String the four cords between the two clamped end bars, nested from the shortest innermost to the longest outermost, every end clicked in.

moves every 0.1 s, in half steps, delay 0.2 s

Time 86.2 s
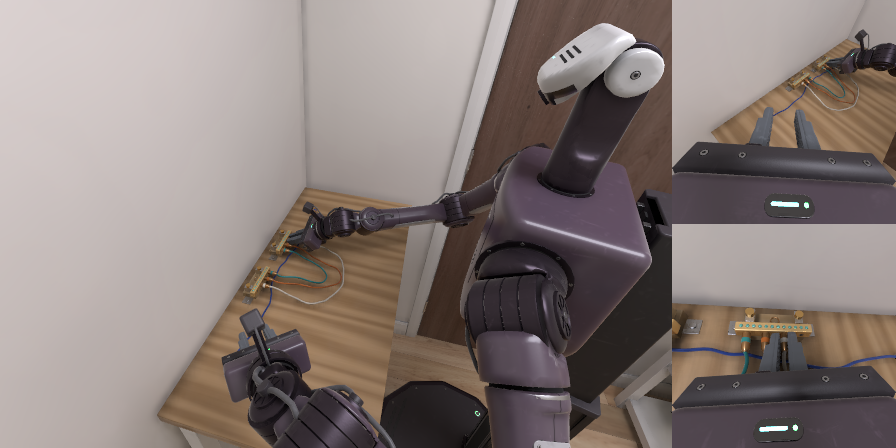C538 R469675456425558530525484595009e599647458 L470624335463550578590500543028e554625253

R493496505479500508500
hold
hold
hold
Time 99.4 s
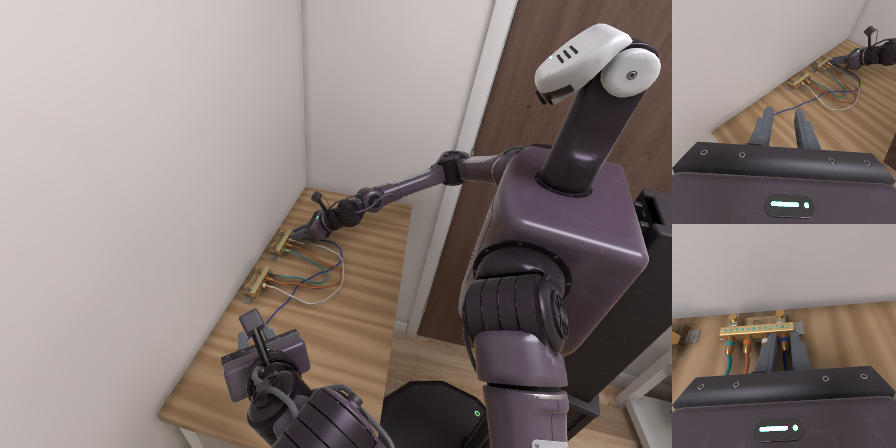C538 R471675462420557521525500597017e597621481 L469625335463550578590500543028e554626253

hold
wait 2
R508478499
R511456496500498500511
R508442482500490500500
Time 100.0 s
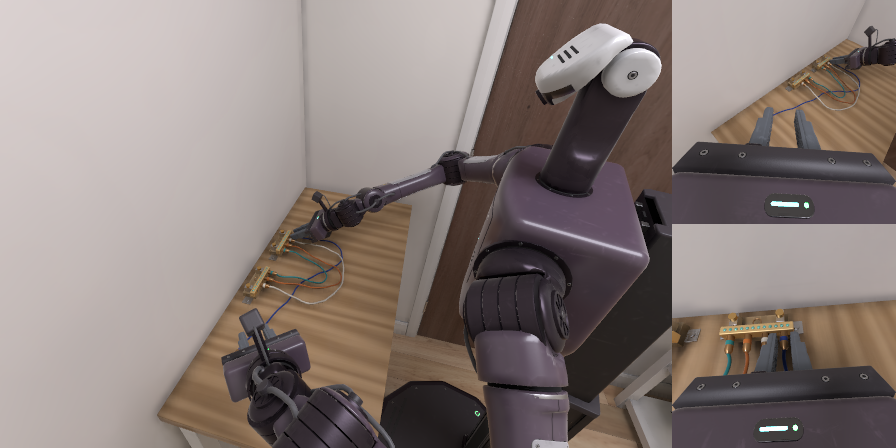C538 R472675462420557521525500597017e598621481 L469625335463550578590500543028e554626253

R503444464500482500500
R496464450500474500500
R490488440500468500500
R486500435500466500500
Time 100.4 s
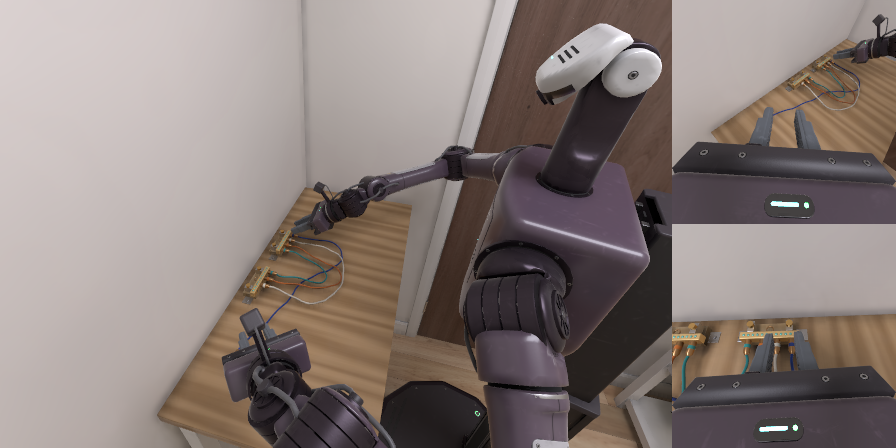C538 R473664456419557513516500599028e599617483 L469624335463550578590500543028e554626253

R487500432500464500500
R487500434501464502500
R487500434499464503500
R488500436498464501500
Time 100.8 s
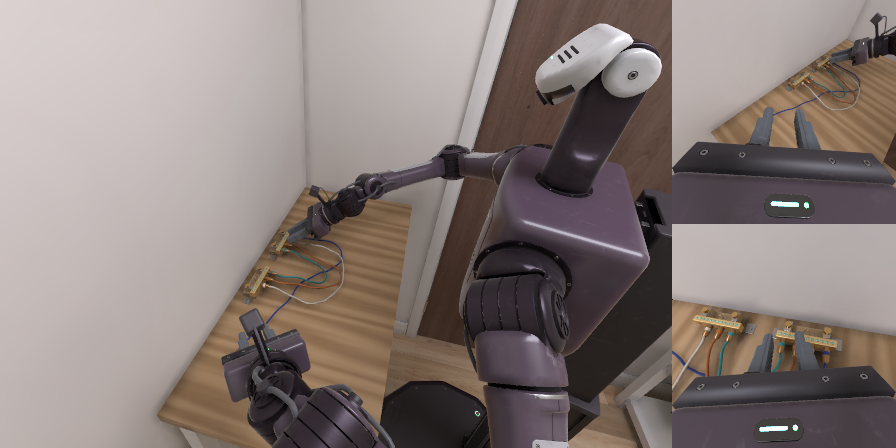C538 R469664442418557491489500599028e594617482 L469625335463550578590500543028e554625253

R487498434500464500500
R487500434500466500500
R488500436500466500500
R488500436500464500500
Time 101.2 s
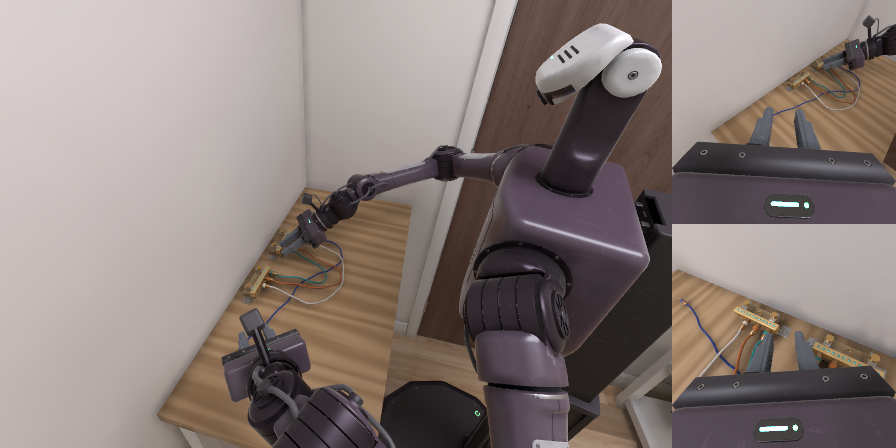C538 R466664427423556470463500593028e587617479 L469625335463550578590500543028e554626253

R488498436498464501500
R487498434498466501500
R488498436500466500500
R488500436500464500500
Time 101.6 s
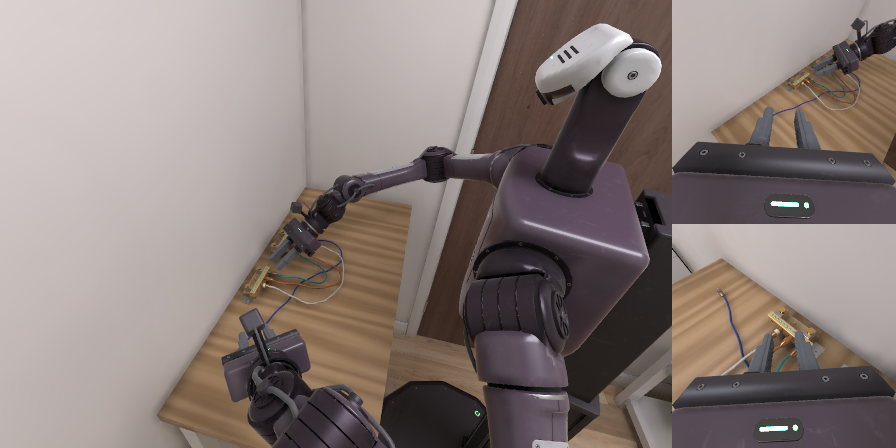C538 R462664413434556450439500580028e577616474 L469625335463550578590500543028e554626253

R488500436500464500500
R490500435500466500500
R488500436500466500500
R488514440501470502500
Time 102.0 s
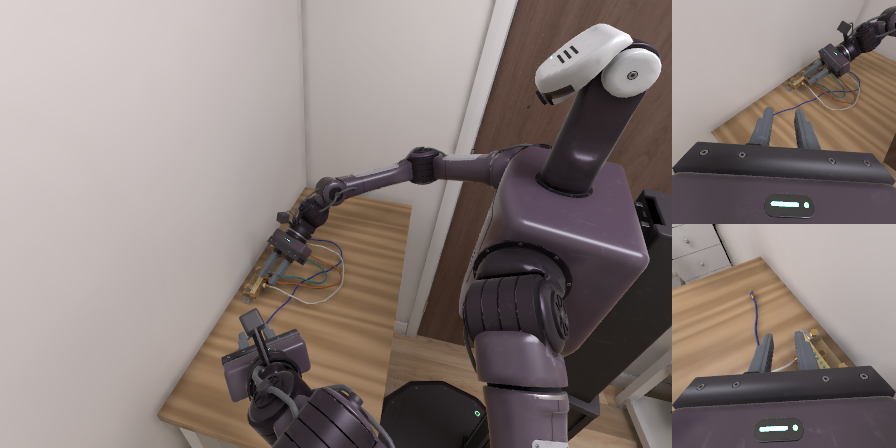C538 R459665398450556434420500560028e564612464 L469625335463550578590500543028e554626253

R488530447501476502500
R492538462500486500500
R497534482
R502520495
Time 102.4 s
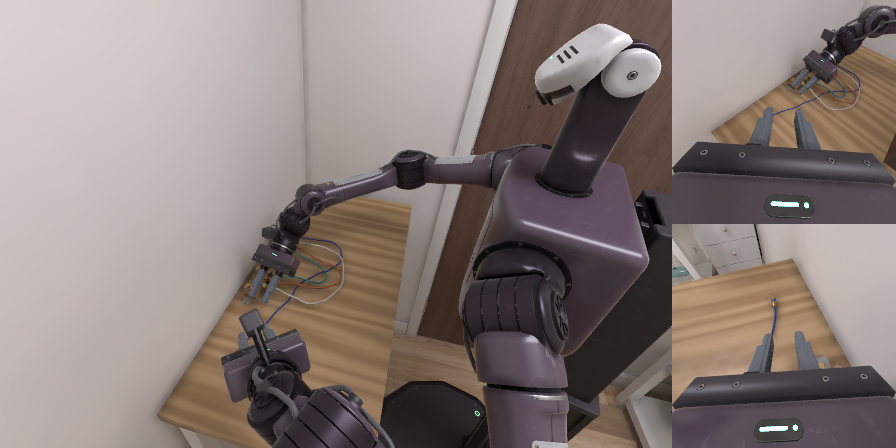C538 R456670385465556425409500542028e553610450 L469625335463550578590500543028e554626253

R504506500
hold
hold
B500501500
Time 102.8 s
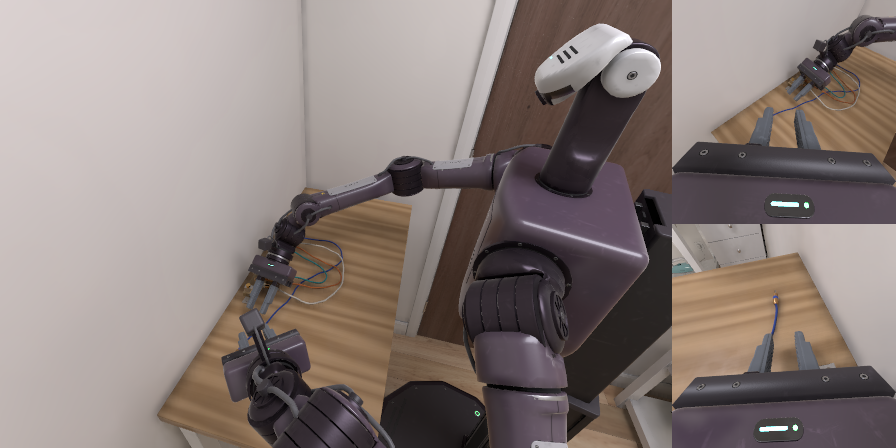C538 R455673384465556425409500542028e553611449 L469624335463550578590500543028e554626253

B498508500
B495520500
B492532500
B490539500
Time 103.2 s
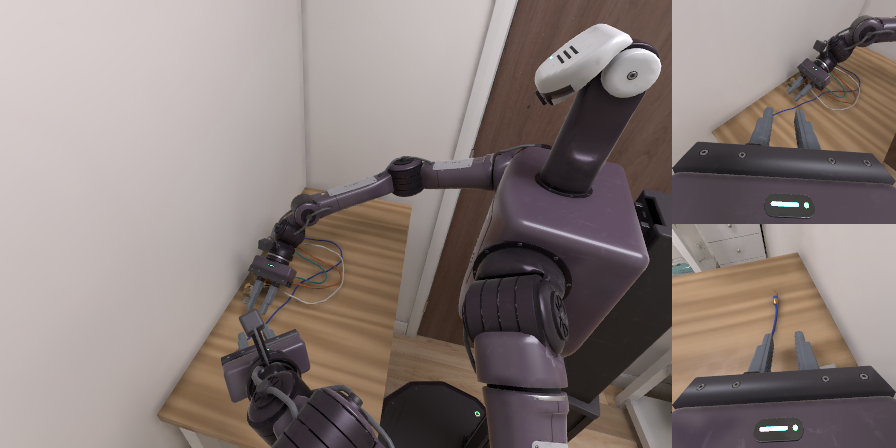C538 R455674383465556425409500542028e552611445 L469624334463550578590500543028e553626250

B490538500
B492530500
B496516500
hold
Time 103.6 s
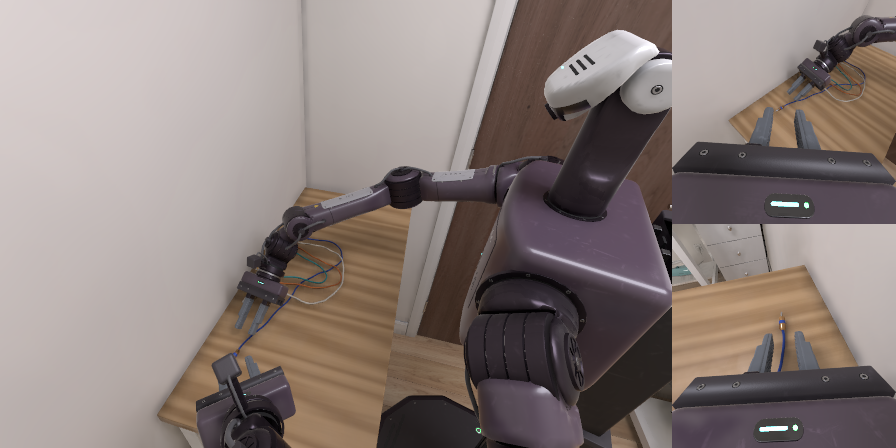C538 R450674364465557425409500542028e548611429 L464625315463550578590499543028e549626234

hold
hold
hold
hold
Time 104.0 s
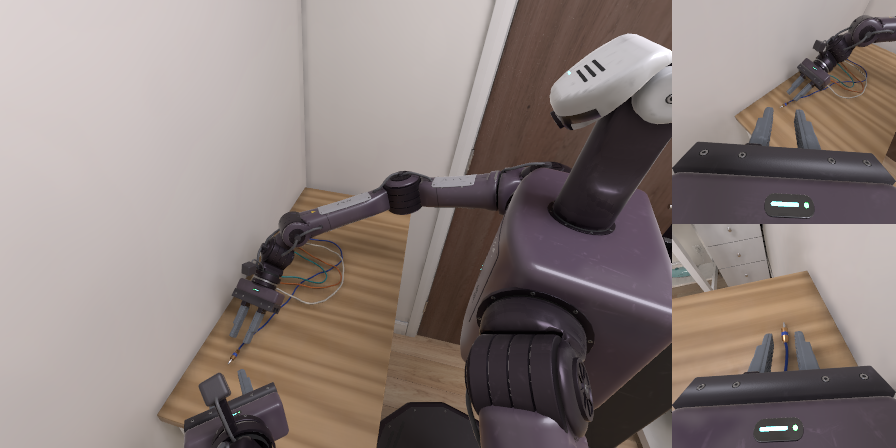C538 R450674365465556425409500542028e548611429 L464624316463550578590500543028e548625233

hold
hold
hold
hold
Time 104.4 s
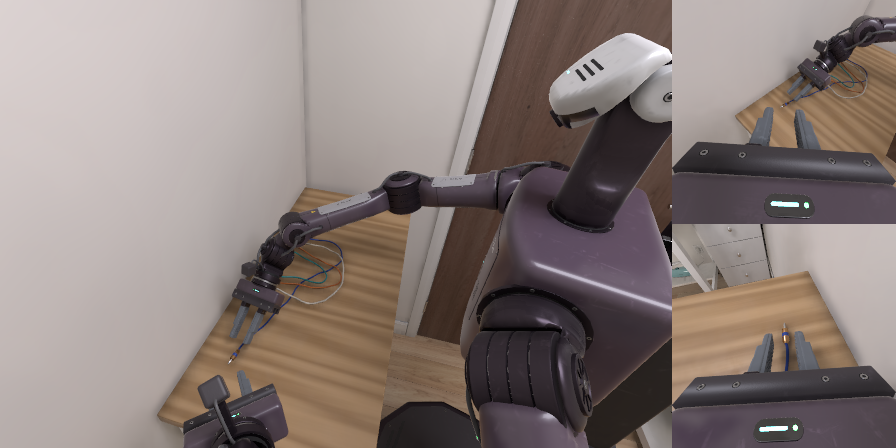C538 R450674363465556425409500542028e547611428 L464625314463550578590499543028e549626233

hold
R498514488498498501491
R494530479496498501500
R492530473496498501500
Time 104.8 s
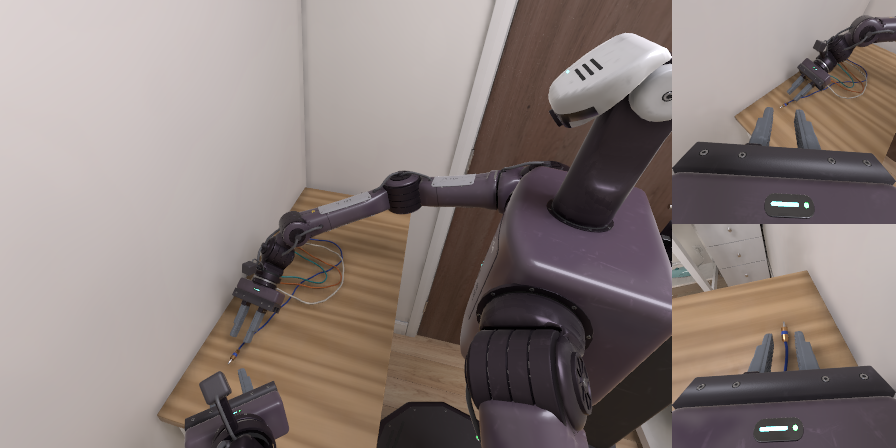C538 R449674364465556425409500542028e547611427 L464625315463550578590500543028e549626233

R491520476
R496508484499500503500
hold
hold
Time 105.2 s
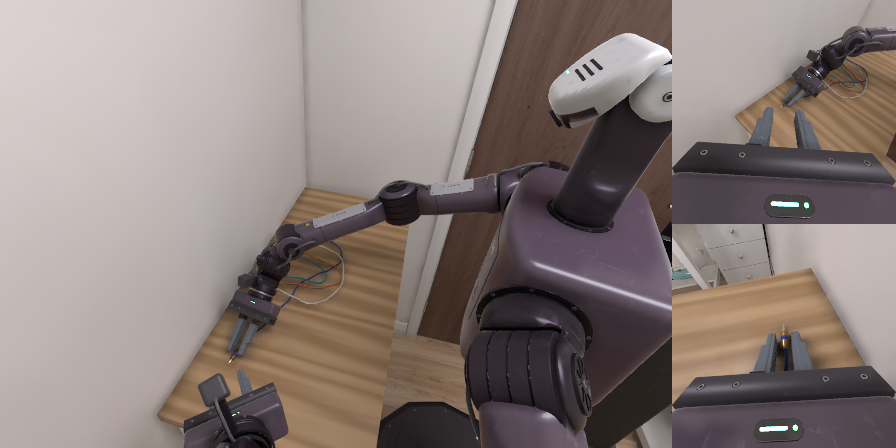C538 R447680358466554423409500541019e544614418 L464625315463550578590500543028e549626233

R503498501500500500481
hold
hold
hold
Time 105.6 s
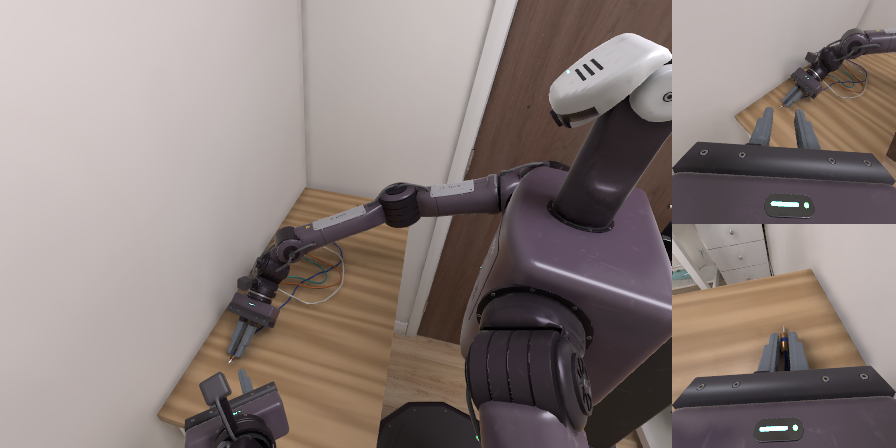C538 R447680358466554423409500541010e544614418 L464625315463550578590500543028e549626233

hold
hold
R505474502
R510452498500502500500
R531446490500504500500e525504555
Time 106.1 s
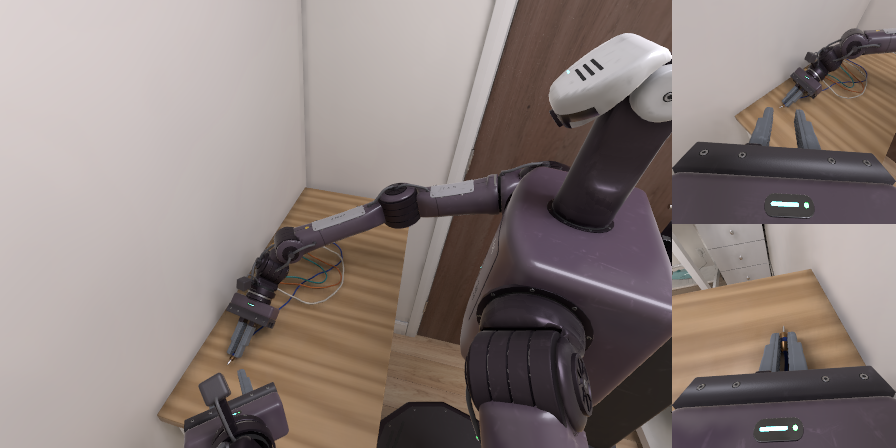C538 R447680358466554423409500541009e544613419 L464625315463550578590500543028e549626233

R556448483500506500500e543524567
R579458476500510500500e558536572
R593474468498512501500
R601484463498514501500
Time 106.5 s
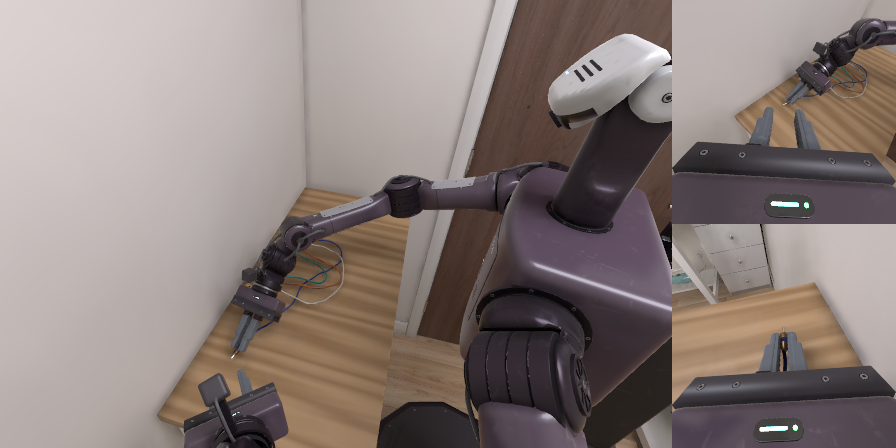C538 R454669355462554425411500545009e554617435 L464625315463550578590500543028e549626233

R601484463500514500500
R601484463500514500500
R602486465500514500500
R602488465498514501500
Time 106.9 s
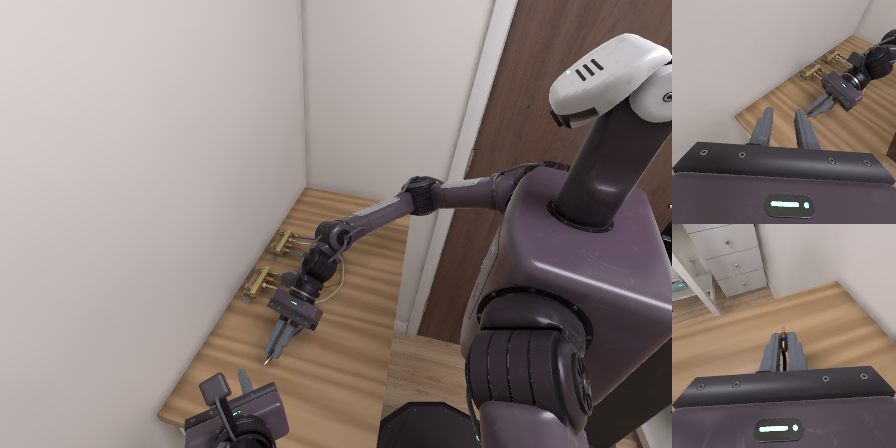C538 R476665348454554430416500555009e568625445 L464625315463550578590500543028e549626233

R602488465498514501500
R602486465500514500500
R602486465500514500500
R596488465500520500500
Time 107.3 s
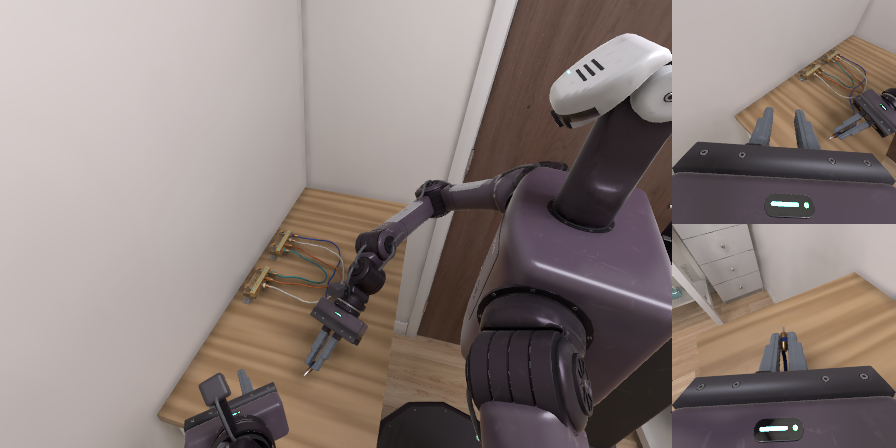C538 R498663340446554435423500564009e579630449 L464625315463550578590500543028e548626233

R585492469500526500500
R549496481500530500500
R506502498500534500500
R466512513500538500500
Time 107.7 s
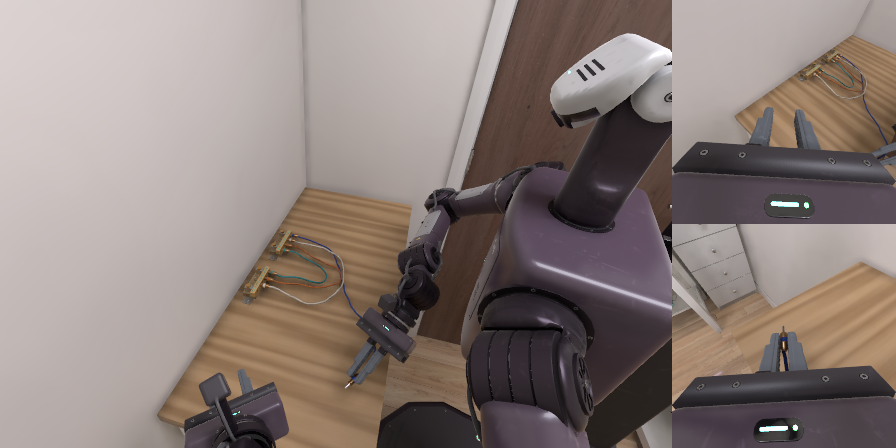C538 R517660333436554445435500576009e585638446 L464625315463550578590500543028e548625233

R437516525500538500500
R417516534500538500500
R409516542500538500500
R411512554501536502500
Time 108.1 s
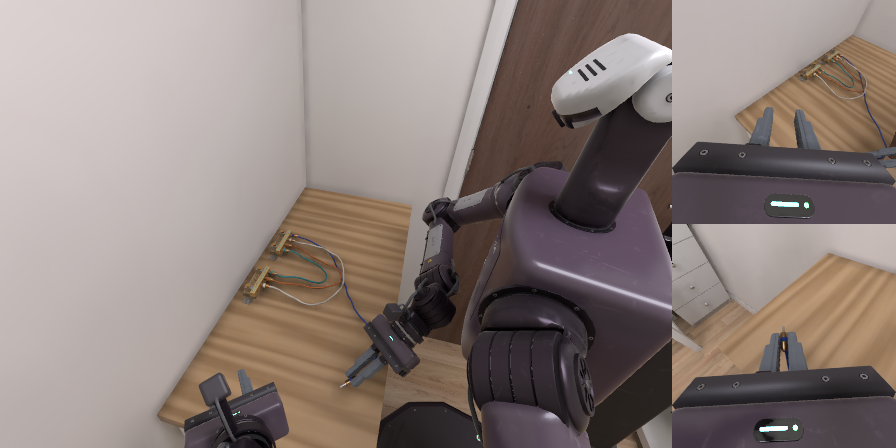C538 R508663336424555465458500591009e579640439 L464625315463550578590500543028e548625233

R415510569501536502500e481498484
R425508585500536500500e495502491
R439508592500532500500e503500503
R451504600501528502500e512498515
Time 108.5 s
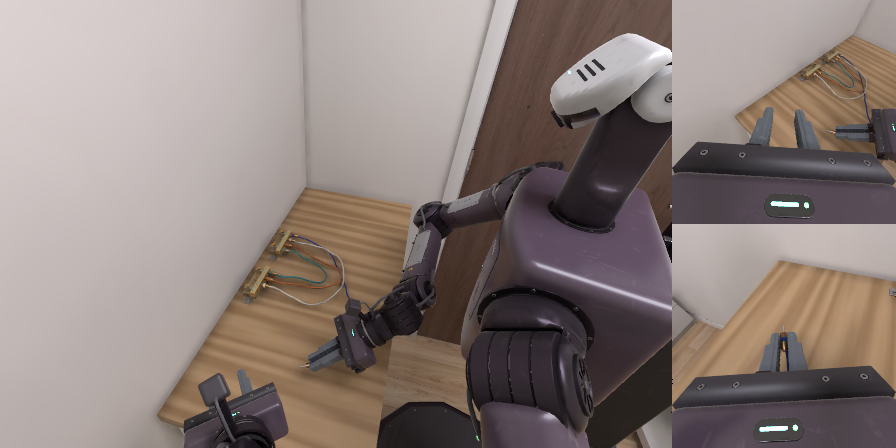C538 R488666349417555487485500599009e575640436 L464625315463550578590500543028e548625233

R462500607500526500500e522500517
R467498609500524500500e527502520
R469498608500524500500e525502516
R471500608500524500500e524502512
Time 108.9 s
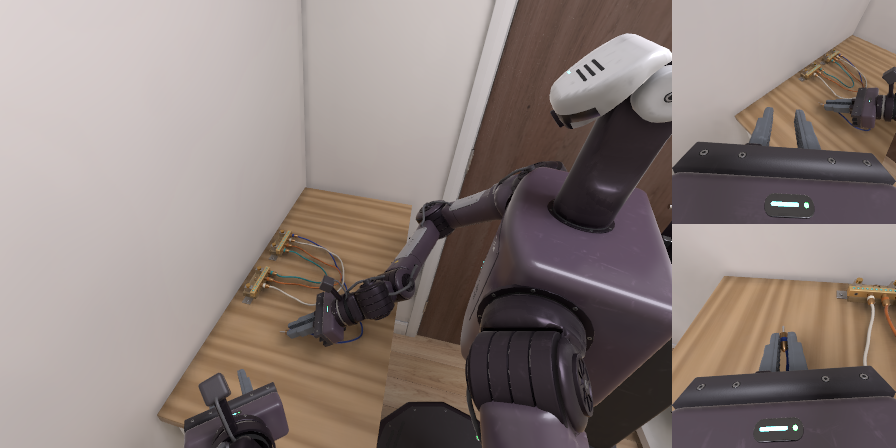C538 R477667372417555505506500600009e579639440 L464625315463550578590500543028e548626233

R469502604500522500500e518502508
R463514581501516502500e506506498
R456528551500508500500e490508487
R457532527500504500500e482506481
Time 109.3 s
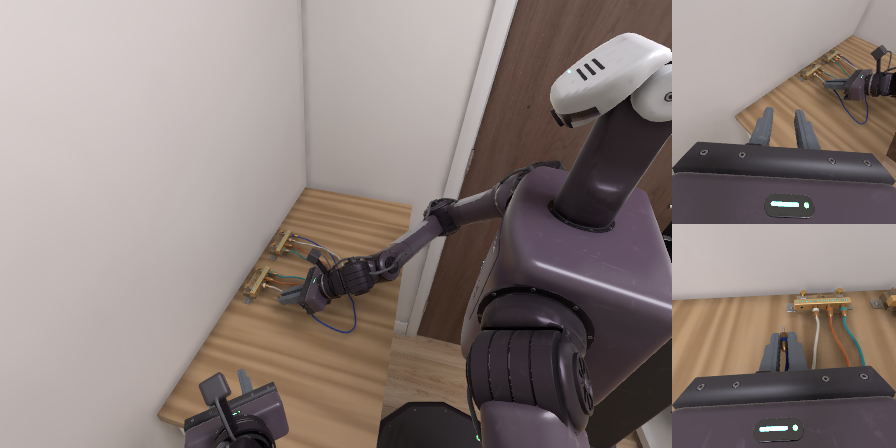C538 R469668395419555519523500597009e583640442 L464625315463550578590500543028e549626233

R465528516
R481518507
hold
hold
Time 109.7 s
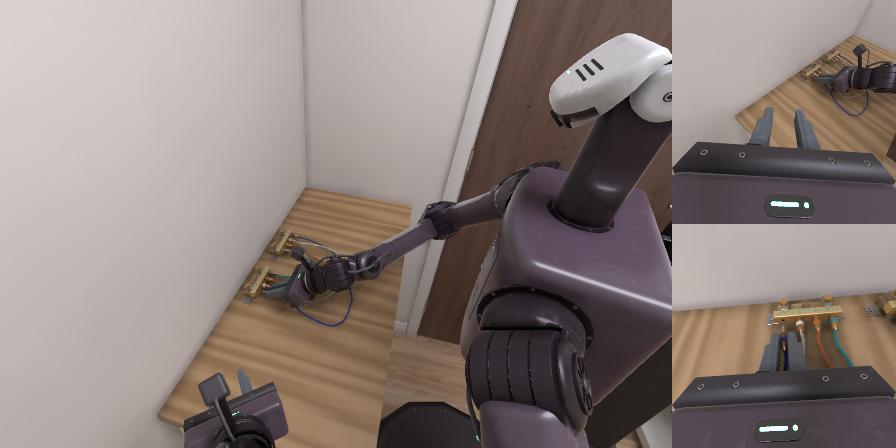C538 R460675401419555522526500597009e580641439 L464625315463550578590500543028e549626233

hold
hold
hold
R502498499
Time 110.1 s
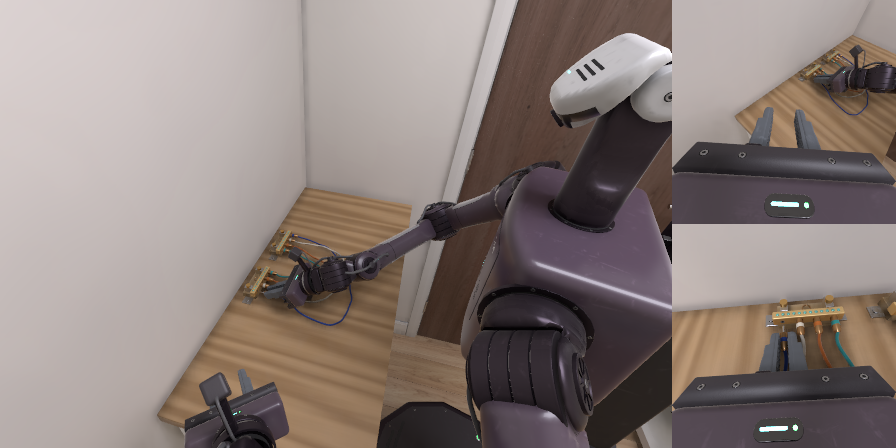C538 R460675401419555521526500597009e580641439 L464625315463550578590500543028e549626233

R501498497
hold
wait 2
R500498504
R496498506501502502500
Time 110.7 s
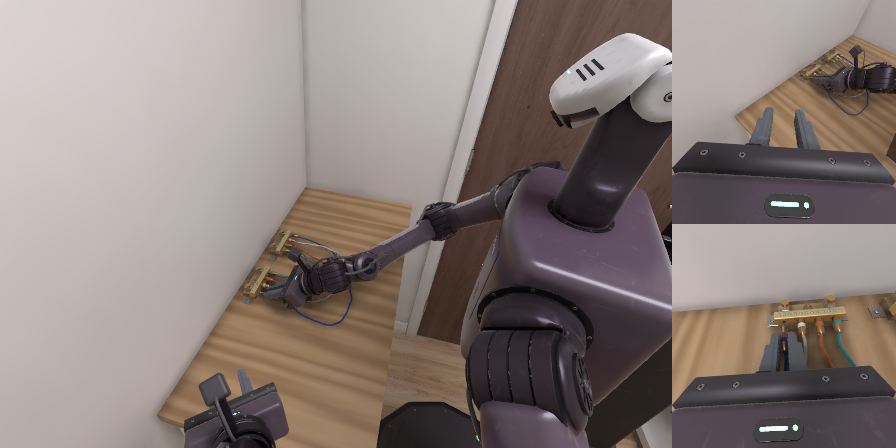C538 R460675400419555521526500597009e580641438 L464625315463550578590500543028e549626233

R493498505
R493498503498502501500
R494498502490500502500
R497498503482500505500
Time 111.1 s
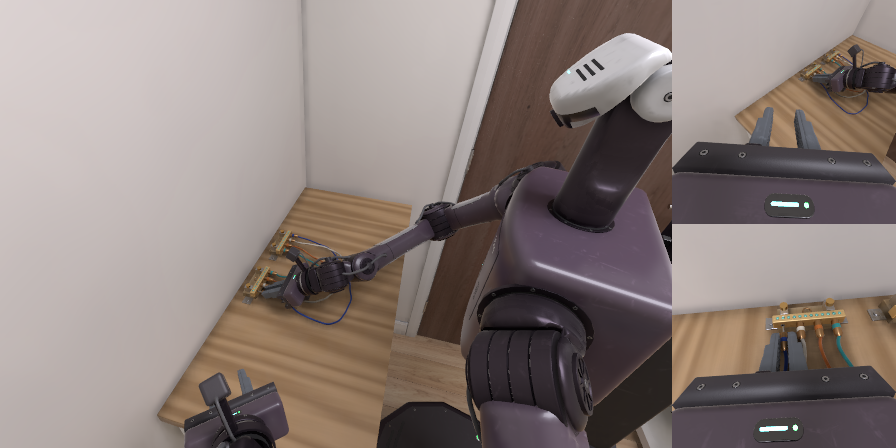C538 R458675401419554522527500596009e578641438 L464625315463550578590500543028e549626233

R495498504477500507500
R493498505475500508500
R490498506478500509500
R487496505483502506500
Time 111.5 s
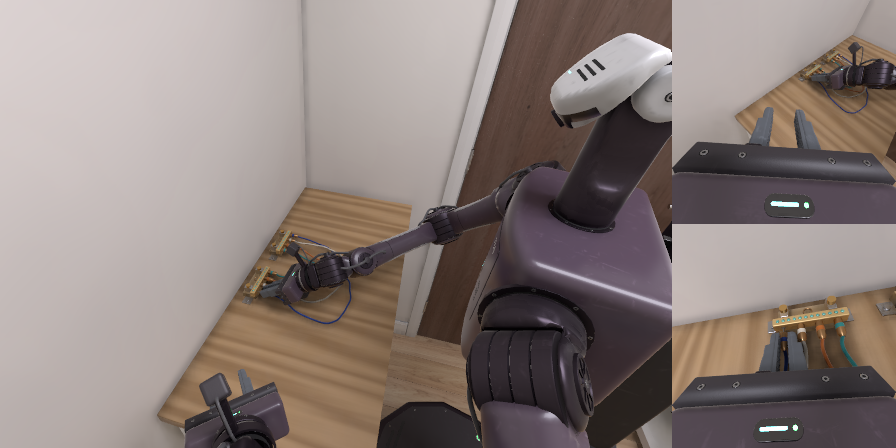C538 R457675401417554513526517595009e583644436 L464624315463550578590500543028e548626233

R491496504503502501500
R491496504522500496500
R491496504531500492500
R491496504536500493500
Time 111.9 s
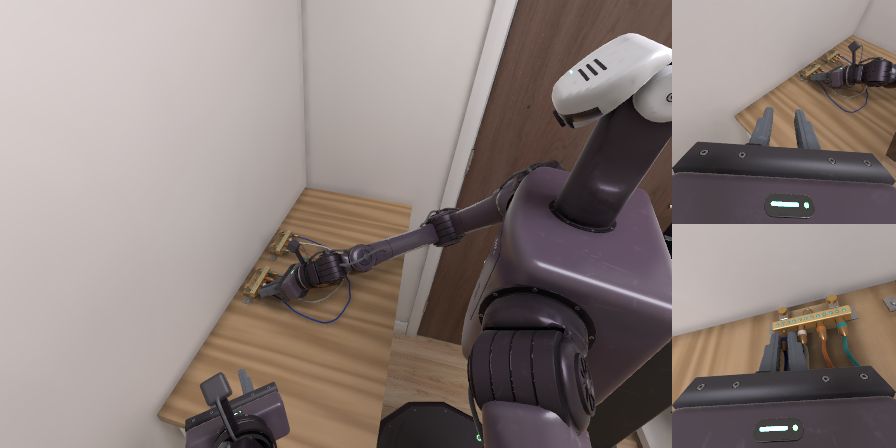C538 R456675402417554514527516595009e581644436 L464624315463550578590500543028e548625233

R491496504536500493500
R491496504534498493500
R491496504534498493500
R489496504530500495500
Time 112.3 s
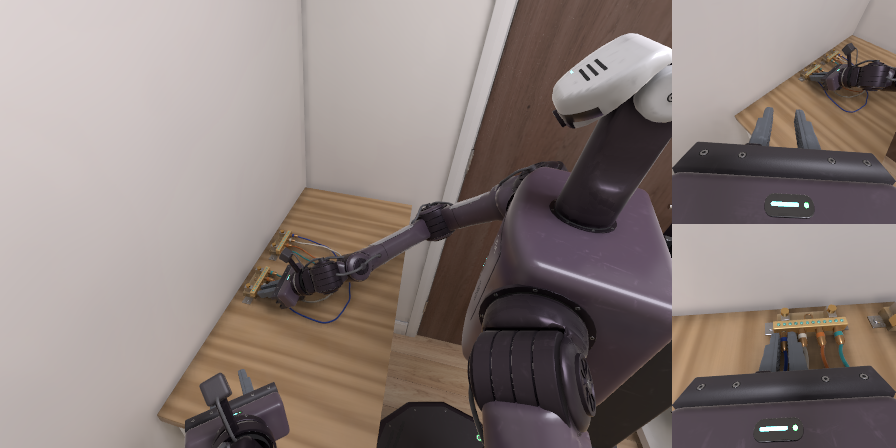C538 R456675401422555529527489596009e573638437 L464624315463550578590500543028e548625233

R489496504506500500500
R491496504479498508500e523524493
R493496505468498512500
R495496504468500512500
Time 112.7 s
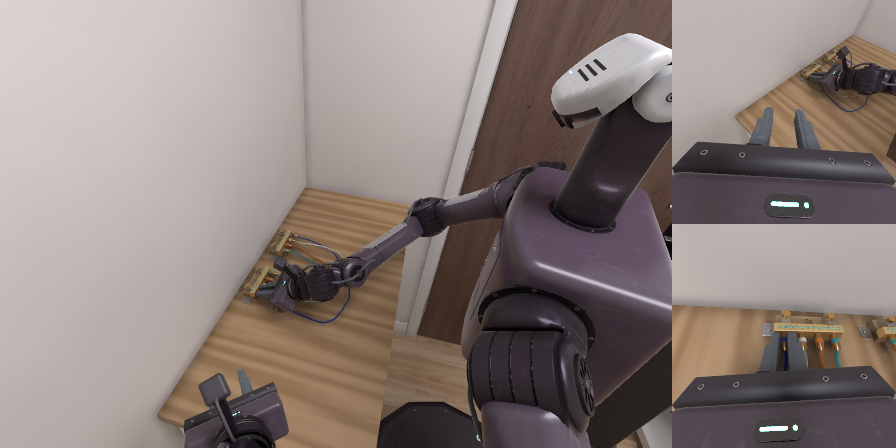C538 R455675402422555531527484595009e571638436 L464625315463550578590500543028e548625233

R493496505479500508500
hold
hold
hold
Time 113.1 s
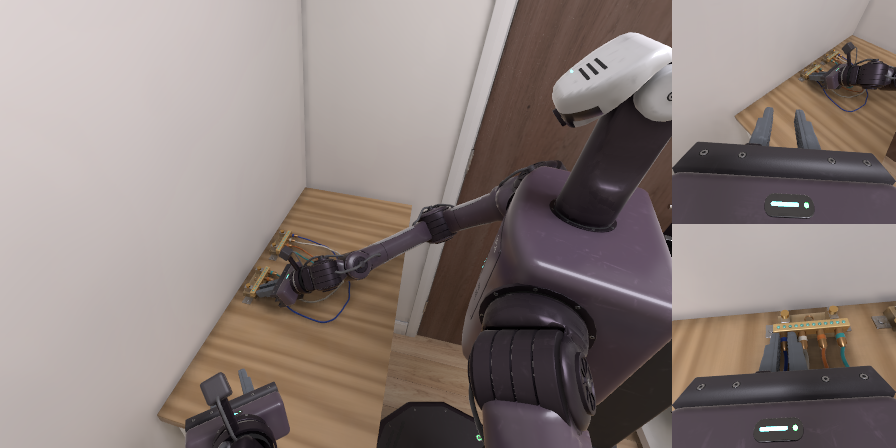C538 R455675402420555522527500596009e577641435 L464624315463550578590500543028e548625233

R501496502
R506498500501500502510
R506498500501500502507
hold
R506498500500500500500
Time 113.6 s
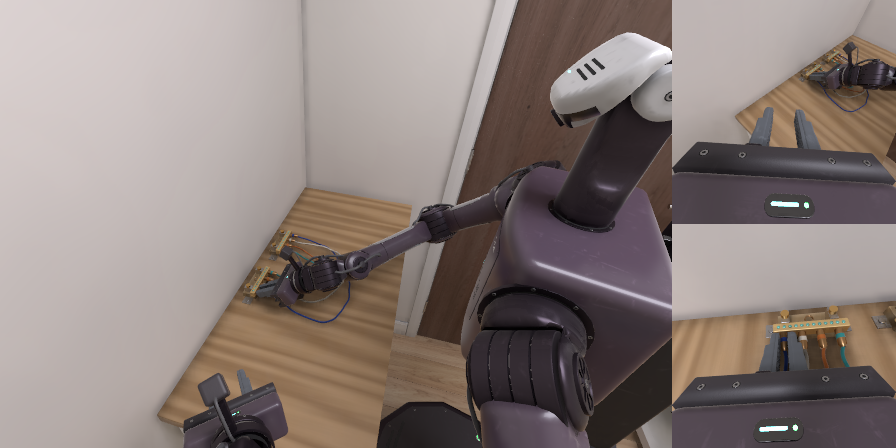C538 R455675402419555522527500596009e577641436 L463625315463550578590500543028e548625233

hold
hold
hold
hold
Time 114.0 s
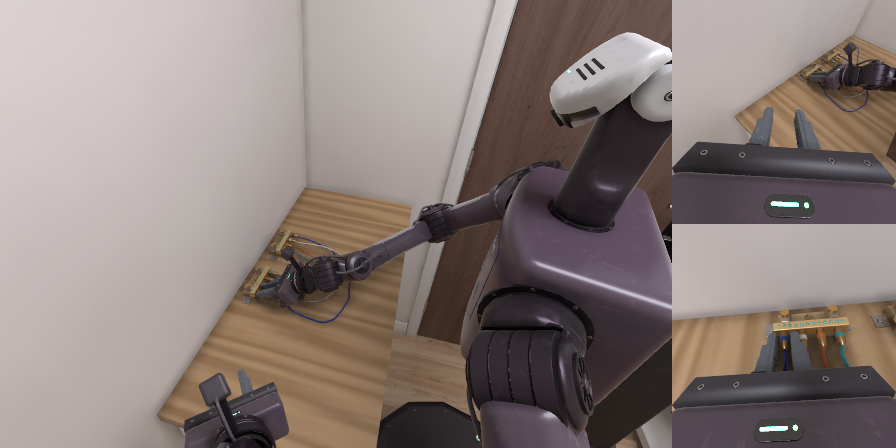C538 R455675402419555522527500596016e577641436 L464625315463550578590500543028e549625233

hold
R508474499
R515450499500500500511
R532434511500498500500
R552430525500496500500
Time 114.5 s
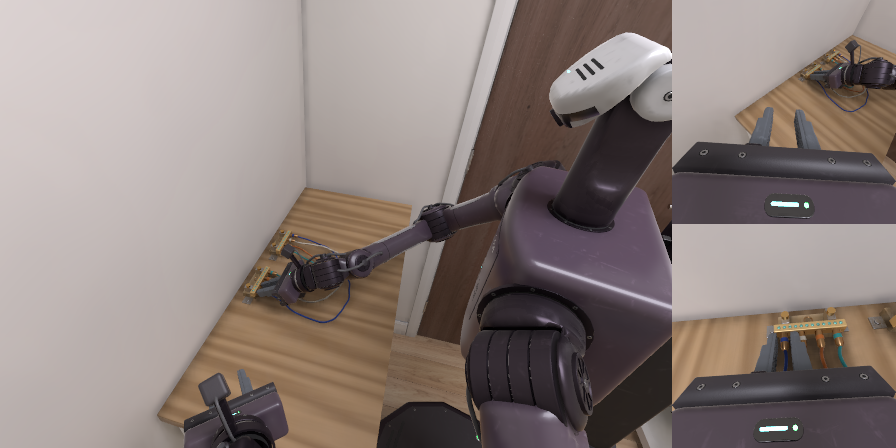C538 R456670401419555522527500596016e578641437 L464625315463550578590500543028e549625233

R570440542499494503500e572512530
R579456555499492503500e593514529
R585464559501490502500e599510524
R585464559501490502500
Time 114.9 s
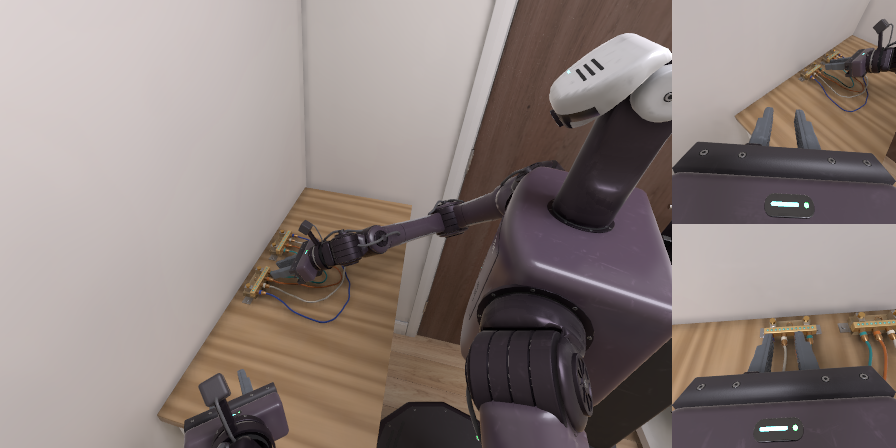C538 R470658410418554518522500598027e593643444 L464625315463550578590500543028e549626233

R585466559501490502500
R585464559500490500500
R586464561500490500500
R586466561501492502500
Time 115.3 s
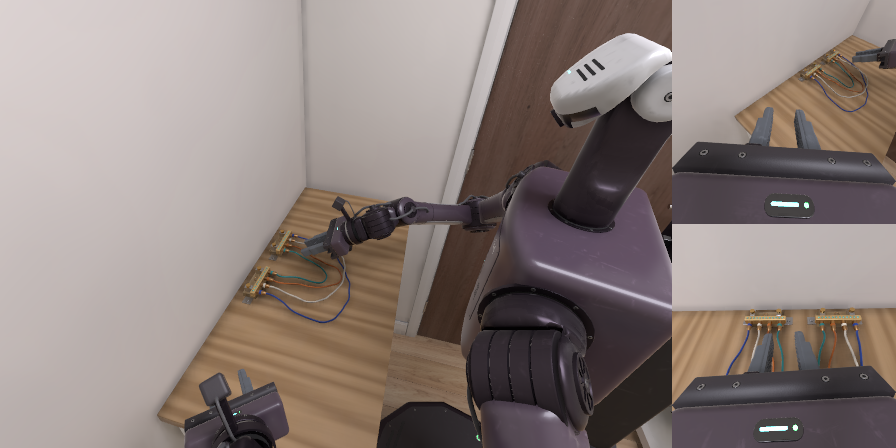C538 R489649422416553512514500599027e615640449 L464625315463550578590500543028e549626233

R588466560500492500500e603416539
R585466559498490501500e605392532
R569472546498492501500e590390523
R553478531500494500500e568424504
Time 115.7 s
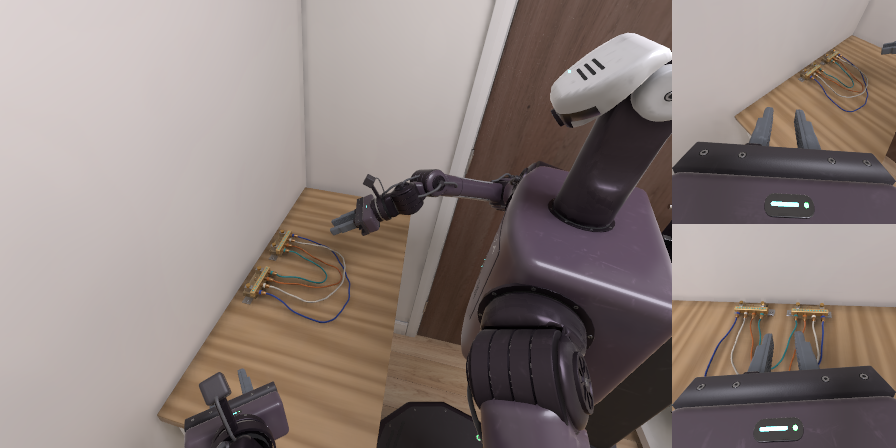C538 R507642436415552507508500600027e637622457 L464625315463550578590500543028e548625233

R543480528500494500500e554480479
R546478531500494500500e551536455
R564472544501492502500e552562430
R579468555501492502500
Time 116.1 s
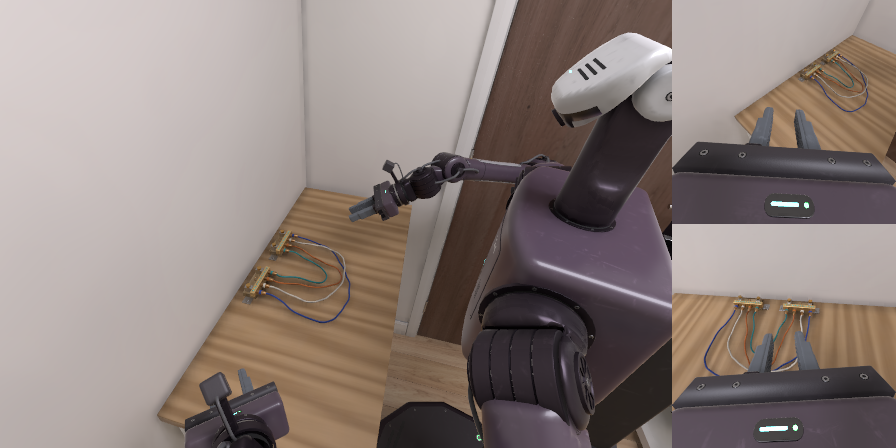C538 R518637442414552502503500600027e650616453 L464625315463550578590500543028e548625233

R587468559500492500500
R586466557500490500500
R582466556498490501500
R574468553499492503500e521496477
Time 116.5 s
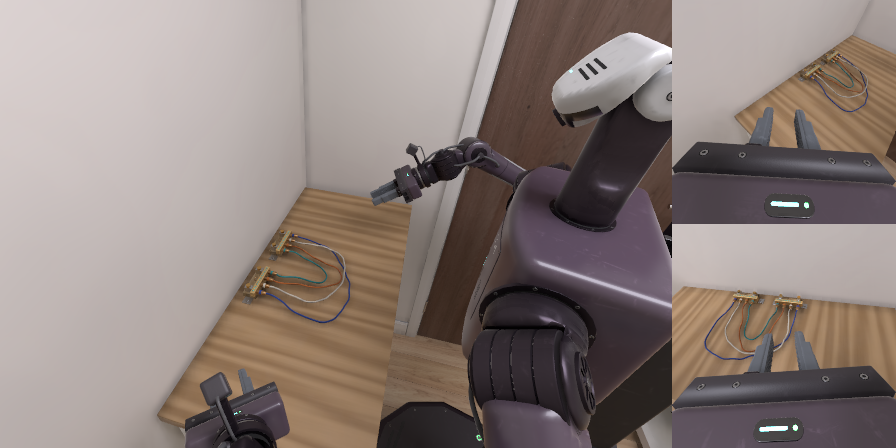C538 R536630454414551496496500600027e660625438 L464624315463550578590500543028e548625233

R559474542501494502500
R542482526500496500500
R520490514
R506496504500498500500
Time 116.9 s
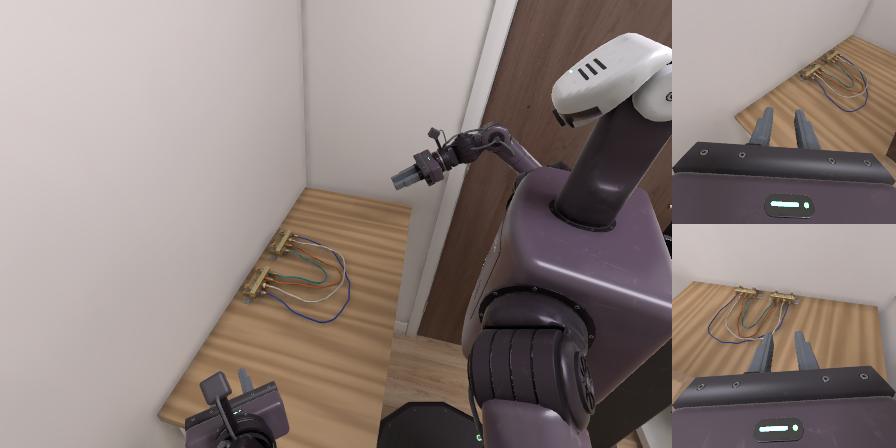C538 R549625464414550492491500600027e664625434 L464624315463550578590500543028e548625233

hold
hold
hold
hold
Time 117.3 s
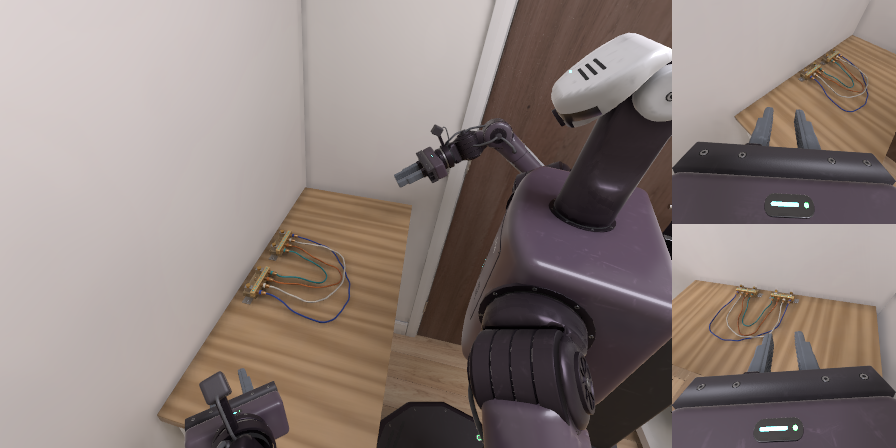C538 R549624464414550491490500599027e664625435 L464625315463550578590500543028e548625233

hold
hold
hold
hold
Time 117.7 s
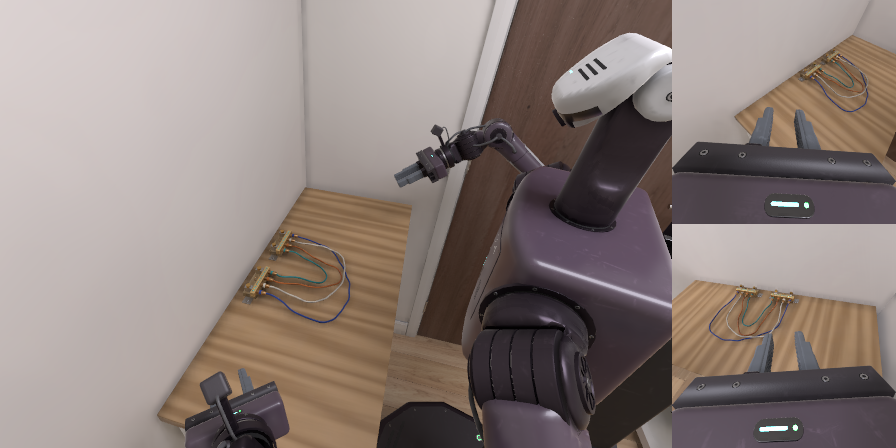C538 R549624464414550491490500600027e664625435 L464624315463550578590500543028e548625233

hold
hold
hold
hold
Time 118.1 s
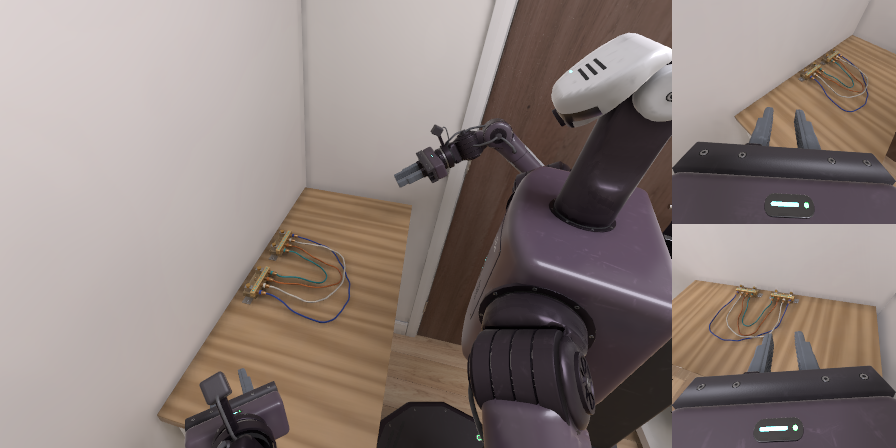C538 R549624464414550491490500600027e664625435 L464624315463550578590500543028e548625233

done
